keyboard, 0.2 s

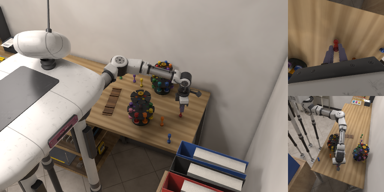R 224 1189 1176, 0 100 0, 2 0 -100, 17. Base. Camera 1256, 0 68 73, 100 0 0

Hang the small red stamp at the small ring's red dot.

> a3 r6 x9
